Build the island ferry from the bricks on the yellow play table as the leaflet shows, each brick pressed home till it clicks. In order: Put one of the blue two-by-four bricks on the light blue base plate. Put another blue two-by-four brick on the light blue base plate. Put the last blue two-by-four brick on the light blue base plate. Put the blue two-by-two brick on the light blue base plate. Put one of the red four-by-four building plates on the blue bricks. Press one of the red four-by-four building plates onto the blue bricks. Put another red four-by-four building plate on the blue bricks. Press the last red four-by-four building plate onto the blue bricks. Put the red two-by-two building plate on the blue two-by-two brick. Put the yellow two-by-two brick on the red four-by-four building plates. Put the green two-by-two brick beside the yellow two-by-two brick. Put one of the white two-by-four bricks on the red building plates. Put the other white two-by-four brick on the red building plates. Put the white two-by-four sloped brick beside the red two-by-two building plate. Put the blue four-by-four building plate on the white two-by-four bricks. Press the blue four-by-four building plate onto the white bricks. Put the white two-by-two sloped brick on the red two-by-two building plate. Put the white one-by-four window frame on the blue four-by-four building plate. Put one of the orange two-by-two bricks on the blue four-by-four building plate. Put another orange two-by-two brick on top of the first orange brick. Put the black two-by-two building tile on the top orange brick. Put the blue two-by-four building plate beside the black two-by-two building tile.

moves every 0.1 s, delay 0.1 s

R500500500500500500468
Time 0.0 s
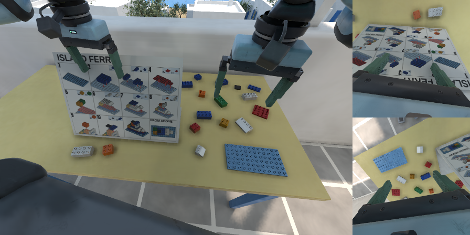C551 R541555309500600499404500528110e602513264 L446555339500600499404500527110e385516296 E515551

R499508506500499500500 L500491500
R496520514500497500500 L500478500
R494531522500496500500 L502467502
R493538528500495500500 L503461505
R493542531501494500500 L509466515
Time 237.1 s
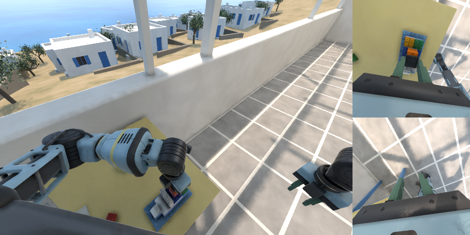C543 R606627285500600500541500409039e642554220 L498631296500600501565501424031e422581306 E510544

hold
L500501500
L501507501
L502512501
L501511501
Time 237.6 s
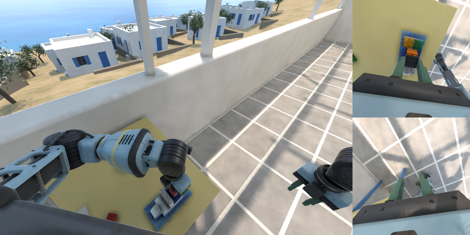C543 R606627285500600500541500409039e642554220 L499634297500600500565500424031e423583305 E510544

L500507500
L498503500
L497501500
L498500499
L500500498
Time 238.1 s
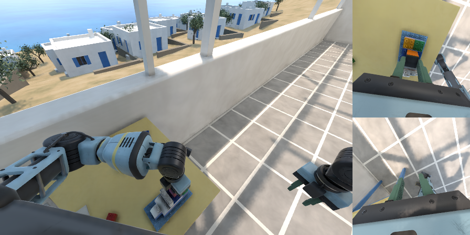C543 R606627285500600500541500409039e642554220 L498635297500600500565500424031e422583305 E510544

L502500499
L503500501
L502502502
L500505501
L499505500
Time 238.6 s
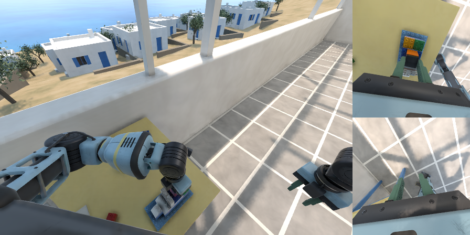C543 R606627285500600500541500409039e642554220 L499636297500600500565500424031e423583305 E510544

hold
hold
L499506500
L499508500
L499508500
hold
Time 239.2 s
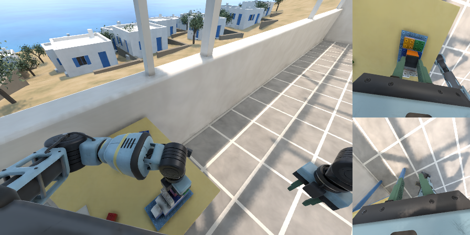C543 R606627285500600500541500409039e642554220 L499636297500600500565500424031e423584305 E510544

hold
L499504500
L499501500500500501510
L499501500500500501509
L500500500500500500500
hold
L500497500
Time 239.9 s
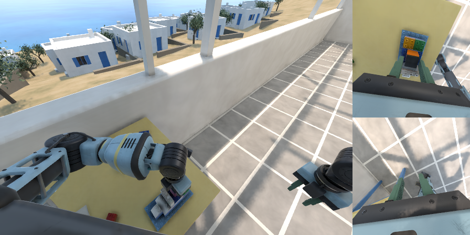C543 R606627284500600500541500409039e642553220 L499637297500600500565500424040e423584305 E510544

L500482500
L500469500
L500476500
hold
hold
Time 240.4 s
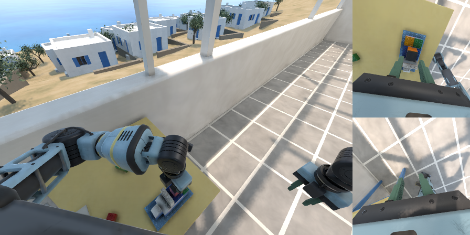C543 R606627285500600500541500409039e642554220 L498627297500600500565500424040e423580307 E510544

L500500500
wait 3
B502504499
B505508497
B506509496
hold
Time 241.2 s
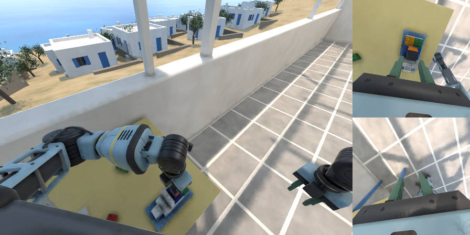C543 R606627285500600500541500409039e642554220 L498627297500600500565500424040e423580308 E510544

hold
hold
R501501499 L501499499 B500500500
R499504500e500508498 L499499501
R498508500499500500500e500516498 Le501505504
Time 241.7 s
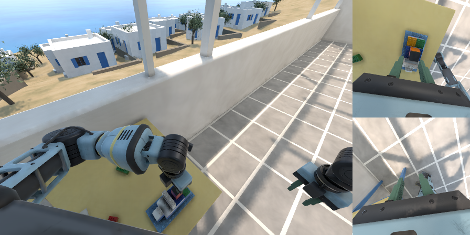C543 R606627285500600500541500409039e642555220 L498627297500600500565500424040e423580307 E510544

R499513499e500522499 L500499500e502510506
R500515499e501524498 Le503513507
R500517499e501526498 Le504514508
R500518500e501527498 Le505515509
R500518501e501527498 Le505515509
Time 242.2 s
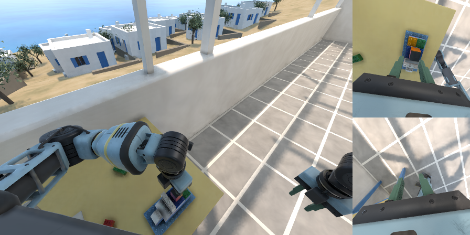C543 R605627280501600499541499409039e642559215 L498618292500600500565500424040e424578306 E510544

R500517501e500525498 L500500500e505514508
R500515501e500523498 Le505513506
R500513501e500520498 L500501500e504511505
R500510501e500516498 Le503508504
R500506500501500500500e499513498 L500501500
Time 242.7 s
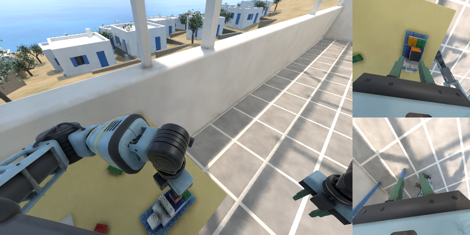C543 R604625276501600499542499409039e641561210 L497608288500600500565500424040e425574306 E510544

Re499508498
hold
hold
hold
Le499496501
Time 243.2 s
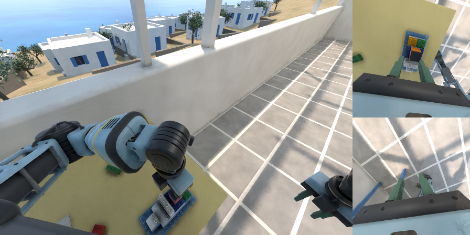C543 R604624276501600500542500409039e641561209 L497607288500600500565500424040e426573306 E510544

Le497484505
Le495472509
Le496468509
R500500501 Le497467508
Le498466507
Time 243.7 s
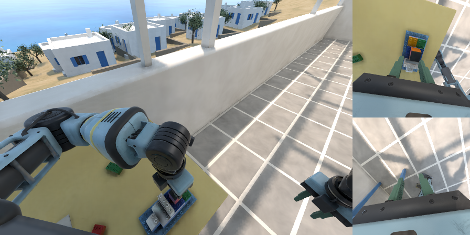C543 R604624276501600500542500409039e641561209 L497607288500600500565501424040e424560309 E510544

Le500466505
Le500465504
L500500500e501464503
Le505466501
Le505471500
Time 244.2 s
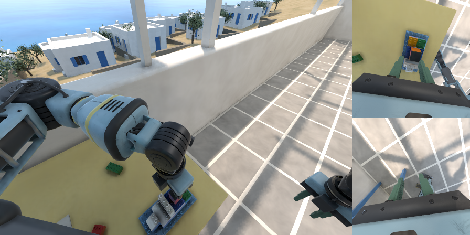C543 R604624276501600500542500409039e641561209 L497607288500600500565500424040e425541311 E510544

L500500500
hold
hold
hold
L492503514500495500538
L484507528500490500500
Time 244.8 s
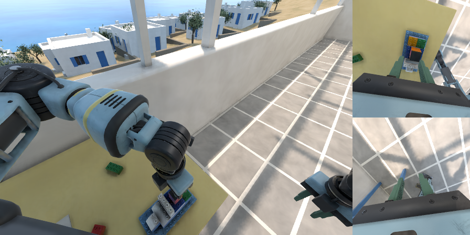C543 R604624276501600500542500409039e641561209 L496607288500600500566500425040e423538311 E510544

L478510539500486500500e471503494
L475512544500484500500e472503493
L473513546500483500500e472505492
L473512546500483500500
L473511547500483500500
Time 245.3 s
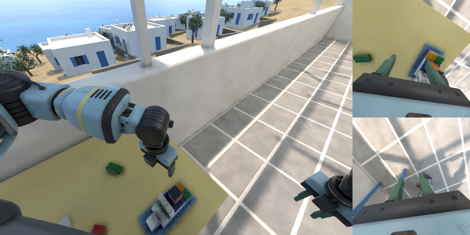C543 R604624276501600500542500409039e641561209 L484613311500600500584500446078e408540307 E510544

L473513546500483501500
L474513546501483500500
L474513546501483500500e493505497
L474512546500483500500
L474512547500483500500
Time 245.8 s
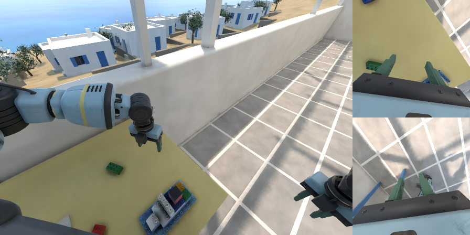C543 R604624276501600500542500409039e641561209 L470620336500600499597500476078e403544305 E510544

L474513546501483500500
L474512546501483500500
L474512545501483500500
L475512544501483500500e516508506
L479510538500486500500
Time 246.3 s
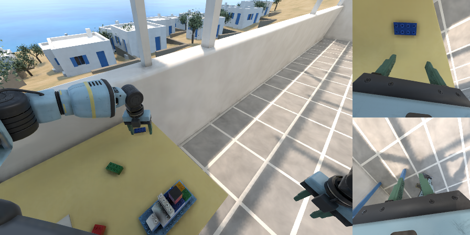C543 R604624276501600500542500409039e641561209 L456626361500600499600500508078e407550307 E510544

L485507528500490500500
L493504514501494501500
L498501505
hold
L501500500
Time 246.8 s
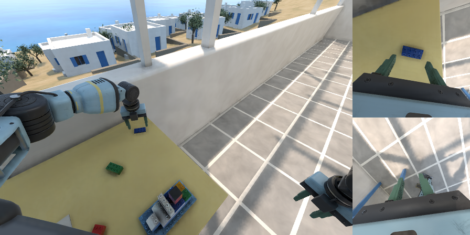C543 R604624276501600500542500409039e641561209 L450629371500600500598500521078e412552308 E510544

hold
hold
hold
L501500500
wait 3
L500513500
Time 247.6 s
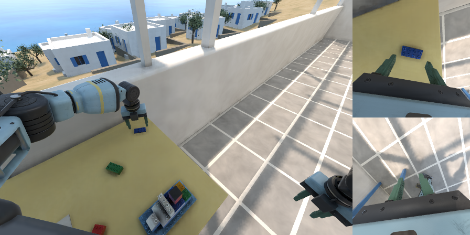C543 R604624276501600500542500409039e641561209 L450629371500600500598500521078e412552308 E510544

L500525501
L500525500
L500517500
L500510500
L500505501
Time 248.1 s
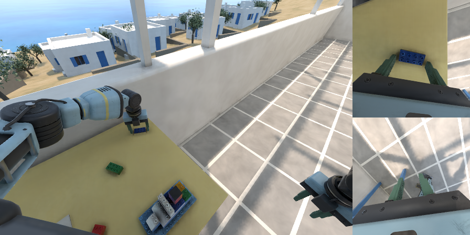C543 R604624276501600500542500409039e641561209 L450639371500600500598500521078e415558308 E510544

L499502500
hold
hold
L500500500500500499460
L500500500500500499460
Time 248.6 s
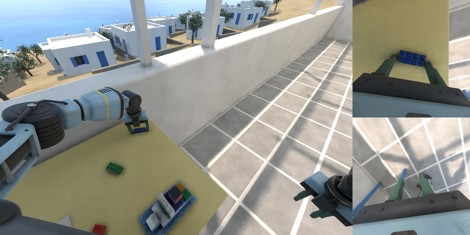C543 R604624276501600500542500409039e641561209 L450640371500600500598500521077e415559308 E510544

L500500500500500500460
L501500500500500500460
L501500500500500500490
L500500500500500500490
L500495500500500500490
L499476500e493484502
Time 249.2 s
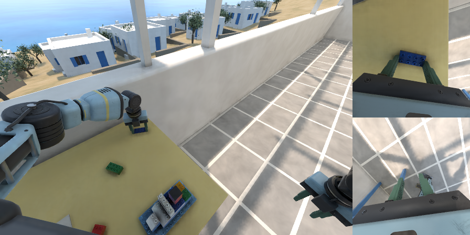C543 R604624276501600500542500409039e641561209 L450640371500600500598500521063e415558308 E510544

L500459498500501500500e488474502
L506464487500505500500
L512480474499509500500
L516489464499512500500
L519489458499514500500
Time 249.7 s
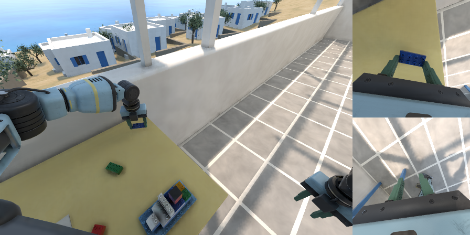C543 R604624276501600500542500409039e641561209 L454625363500600500599500512063e405548306 E510544

L521488455500515500500
L521487454500516500500e490489496
L521488454499516500500e493489497
L521488455499515500500e496492498
L521489455499515500500e498494499
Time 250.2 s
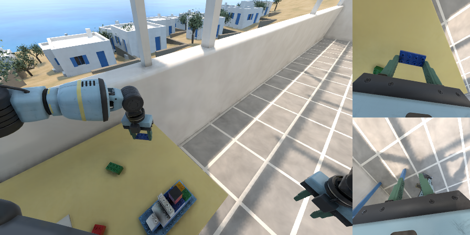C543 R604624276501600500542500409039e641561209 L465618339500600500599500483063e399543304 E510544

L521488455500515500500e500493500
L521489454499515500500e504493502
L521488454499515500500
L521488455499515500500
L521489455500515500500
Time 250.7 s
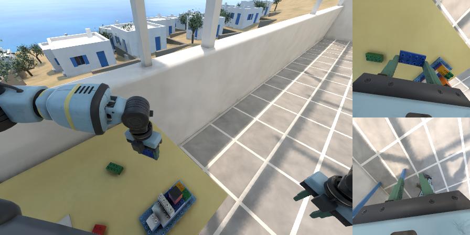C543 R604624276501600500542500409039e641562209 L476612314500600500590500456063e402540305 E510544

L521492455500516500500
L521495454499516500500e525496509
L522497453499515500500e530497510
L521499454500514500500e533498510
L517500462500512499500
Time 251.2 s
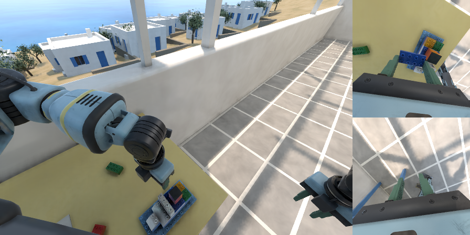C543 R604624276501600500542500409039e641562209 L487609289500600500574500432063e417538310 E510544

L512500472499509499500
L507499485499505500500
L502500495
hold
hold
